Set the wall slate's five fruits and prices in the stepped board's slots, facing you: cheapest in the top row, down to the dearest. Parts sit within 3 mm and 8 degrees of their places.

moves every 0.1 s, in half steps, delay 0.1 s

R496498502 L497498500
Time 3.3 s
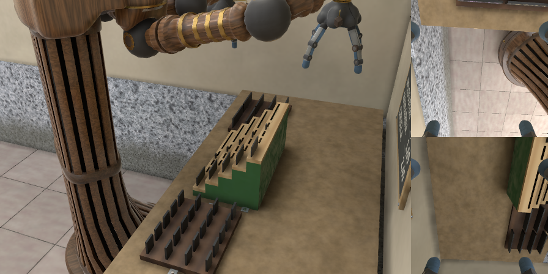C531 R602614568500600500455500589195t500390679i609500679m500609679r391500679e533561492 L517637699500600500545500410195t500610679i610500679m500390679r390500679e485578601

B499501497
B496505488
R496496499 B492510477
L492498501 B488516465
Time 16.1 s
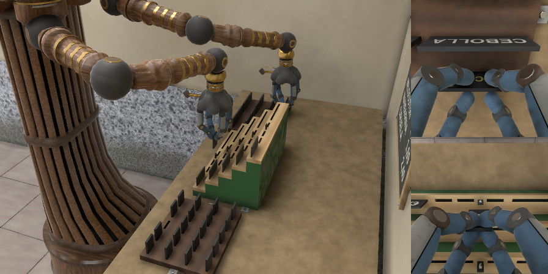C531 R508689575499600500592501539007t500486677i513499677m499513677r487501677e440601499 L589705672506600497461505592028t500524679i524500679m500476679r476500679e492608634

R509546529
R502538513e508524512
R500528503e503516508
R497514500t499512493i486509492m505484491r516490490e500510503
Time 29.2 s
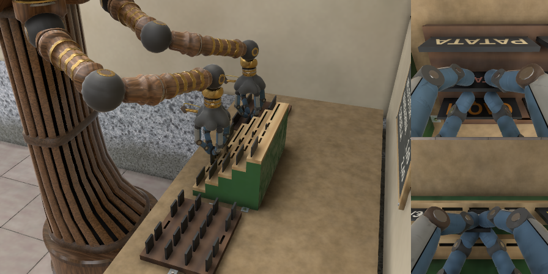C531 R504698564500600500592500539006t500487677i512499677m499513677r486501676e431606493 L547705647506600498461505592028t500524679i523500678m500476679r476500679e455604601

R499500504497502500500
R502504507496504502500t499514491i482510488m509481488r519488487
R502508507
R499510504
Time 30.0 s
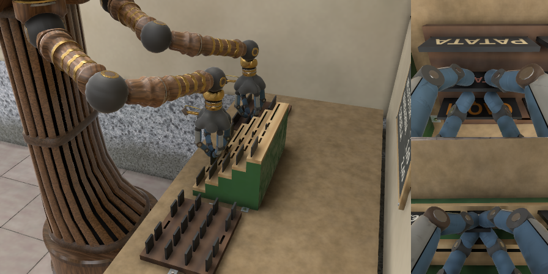C531 R504702565499600498593502538006t500487677i512499677m499513677r486501676e433608495 L547705647507600498461505592028t500524679i523500678m500476679r476500679e455604601

R500506503
hold
hold
R497498503t499510494i486504492m508486491r515495491
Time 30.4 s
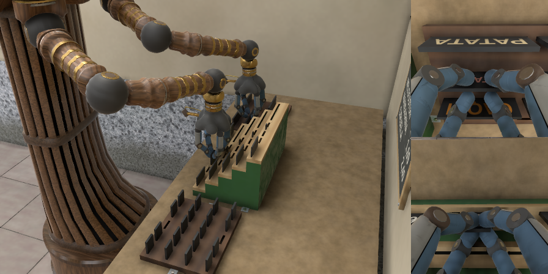C531 R504703565499600498593502538006t500487677i512499677m499513677r486501676e433609495 L547705647507600498461505592028t500524679i523500678m500476679r476500679e455604601

Rt500504498i495503497m503495497r505496497
Rt500499500i501500500m500501500r499500500
R500496503t500499500m500501500
Rt500498500i502501500m501502500r499499500
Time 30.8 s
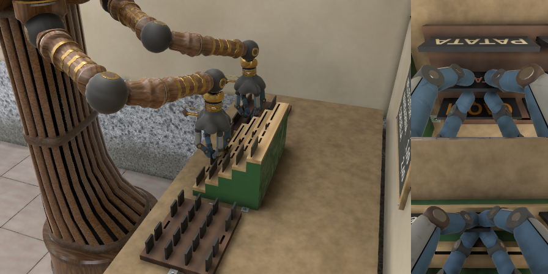C531 R504702565499600498593502538010t500485677i514498677m498514677r485502677e433608495 L547705647506600498461505592028t500524679i523500678m500476679r476500679e455604601

Rt500498500i502501500m501502500r498499500
Rt500494500i507501500m501506500r494499500
R499494502t500492501i509502501m502508501r492498501
R499484502i509502501r492499501
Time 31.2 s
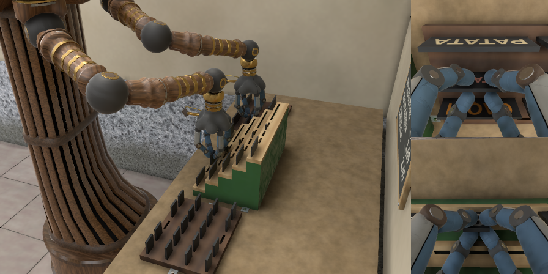C531 R504702565499600498593502538019t500480678i519499677m499519677r480501677e433608495 L547705647506600498461505592028t500524679i523500678m500476679r476500679e455604601

R499474502i505501502m501506502r497499502
R497464500m500503501r499500501e501480498
R494456495e497474495
R484464476e482476484
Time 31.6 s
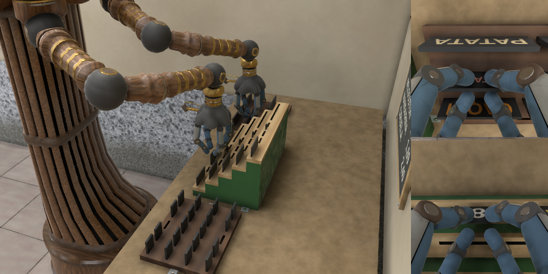C531 R504695564499600498593501538028t500476678i524500679m500524679r476500679e432604494 L547705647506600498461505592028t500524679i523500678m500476679r476500679e455604601

R474476454499500502500
R464486432497500500500 L499498502
R458492418496500499500
R454496412494500500500e437480463
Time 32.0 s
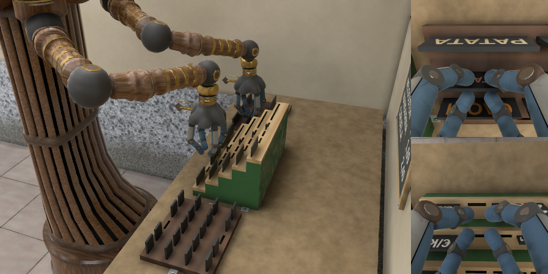C531 R497692550499600496593502538028t500476678i524500679m500524679r476500679e420601486 L547705647506600498461505592028t500524679i523500678m500476679r476500679e455604601

R456498411492500501500
R456500411490498499500
R454504412490498499500
R454506412489500501500e440484477
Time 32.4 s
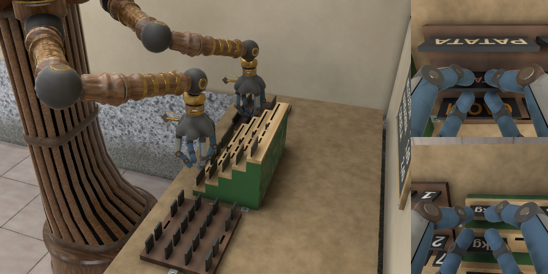C531 R487692530500600491592504539028t500476678i524500679m500524679r476500679e404597478 L547705647506600498461505592028t500524679i523500678m500476679r476500679e455604601

R456510411489500501500e439484479
R456512414490500499500e435490480
R455516415493500499500e435494483
R461518423496500499500e442496487
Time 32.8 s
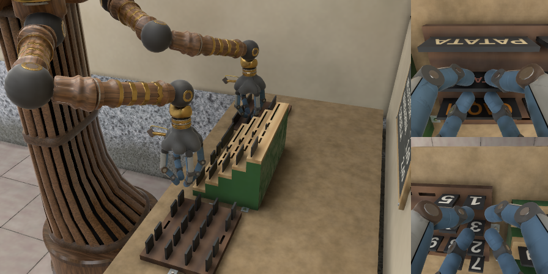C531 R477695510501599484592506538028t500476678i524500679m500524679r476500679e389593474 L547705647507600497461505592028t500524679i523500678m500476679r476500679e455603601

R466522436497500500500e453504490
R479526457
R489532479
R495530496
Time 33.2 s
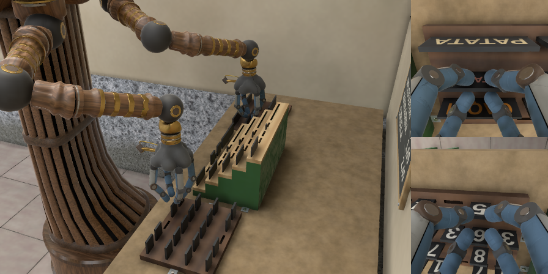C531 R472702500501599483592506538029t500476678i524500679m500524679r476500679e382596473 L547705647507600498461505592028t500524679i523500678m500476679r476500679e455604601

R499522502
R499512504
hold
hold
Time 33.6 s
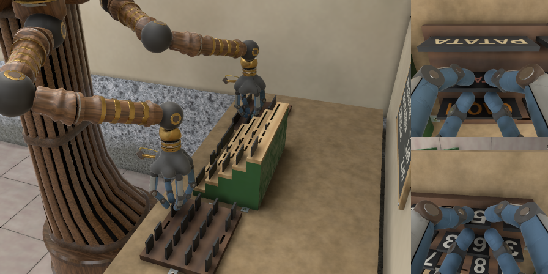C531 R472705500500599483592506538029t500476678i524500679m500524679r476500679e382598473 L547705647507600498461505592028t500524679i523500678m500476679r476500679e455604601

hold
R499500502t500502500i497500500m500497500r502500500
R499504502t500504500i494500500m500495500r505500500
hold
R499502502t500504500i494500499m500495500r505500500
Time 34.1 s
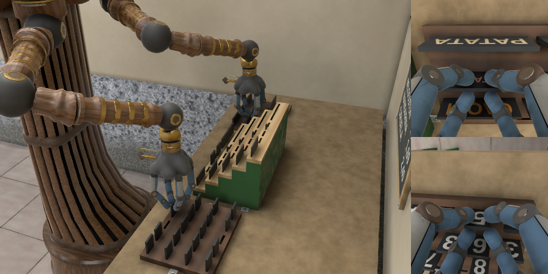C531 R472706500500599483592506538022t500479678i520500679m500521679r479500679e382599473 L547705647506600498461505592028t500524679i523500678m500476679r476500679e455604601

Rt500504500i495500499m500495500r505500500
Rt500504500m500495500r505500500
Rt500501500i499500499m500498499r502500499
Rt500505497i490500495m500490494r510500494
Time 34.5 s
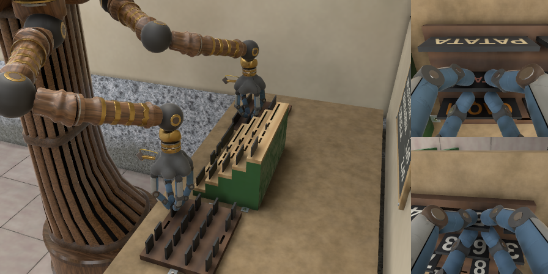C531 R472706500500599483592506538014t500483679i516500679m500517679r484500679e382599473 L547705647507600498461505592028t500524679i523500678m500476679r476500679e455604601

R500496503t500512492i480501487m500480487r519500487
R500492503t500517489i474501483m501475483r524500483
R499484502t500518489i474502482m502475483r525498483
R497472503t500519487i471503478m502472479r529498479
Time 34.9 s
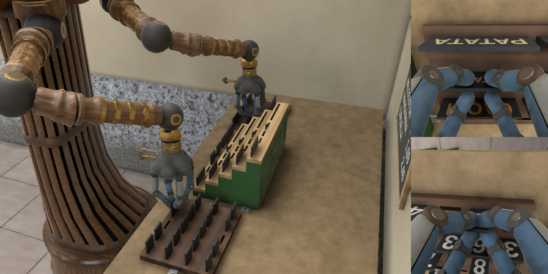C531 R472705500500599483592506538007t500486676i512498676m499513676r487502676e382598473 L547705647506600498461505592028t500524679i523500678m500476679r476500679e455604601

R496460505t500520486i469503477m502470477r531497477e503472500
R495452509i469504477e498470499
R488458529t500520486e498478499
R481470552i469504476m503469477r531496477
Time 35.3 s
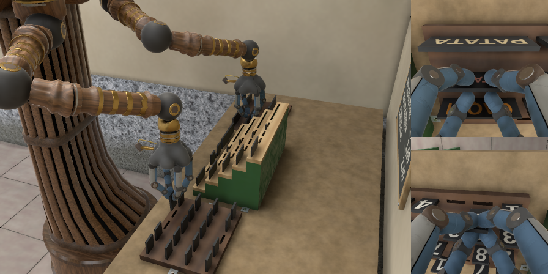C531 R471696502501599483592506538006t500487676i511498676m498512676r488502676e381592473 L547705647506600498461505592028t500524679i523500678m500476679r476500679e455604601

R478478577
R481482595i469505476
R494486604500500503500r531495477e560508510
R510492604e582508519
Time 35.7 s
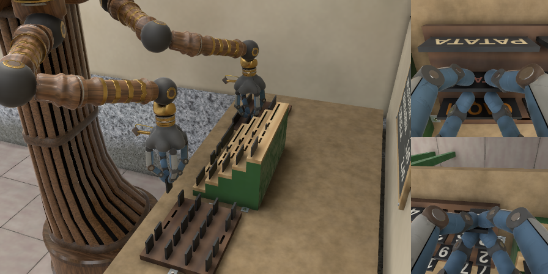C531 R468692521501599483592506538006t500487676i511498676m498512676r488502676e388592474 L547705647507600498461505592028t500524679i523500678m500476679r476500679e455604601

R528496602500500503500
R543498596502500504500
R560500587
R572502576e602522547
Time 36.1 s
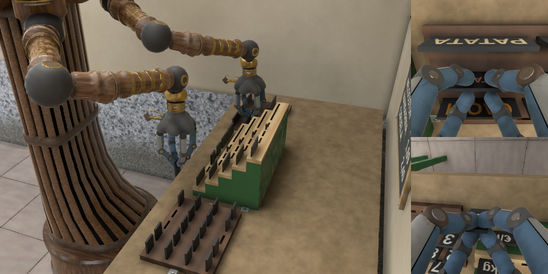C531 R477692541498599483592508538006t500487676i511498676m498512676r488501676e409596480 L547705647507600498461505592028t500524679i523500678m500476679r476500679e455604601

R579508564502500501500i469506476m504470477r531494477e597518550
R581510553e585516548
R572514539
R556512525
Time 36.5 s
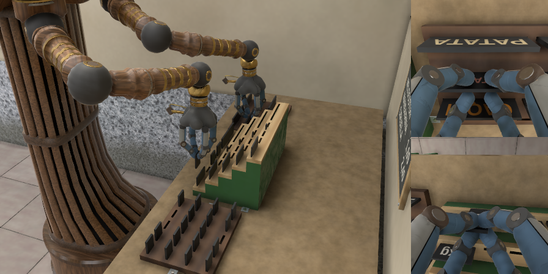C531 R495695552496599484592510538006t500487676i511498676m499512676r488501676e428600490 L547705648506600498461505592028t500524679i523500678m500476679r476500679e455604601

R531516514t500521486i469507476m505470478r531493477
R513516506
R505510504
R502502501
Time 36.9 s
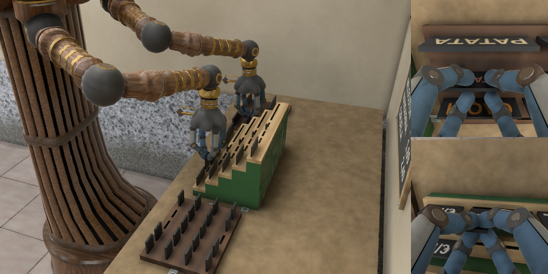C531 R499698554497599484592509538006t500487676i511498676m499512676r488501676e432602493 L547705647507600498461505592028t500524679i523500678m500476679r476500679e455604601

hold
Ri469508476r530492477
hold
R499502504497502500500
R500506506i469509476r530491477
R500510506
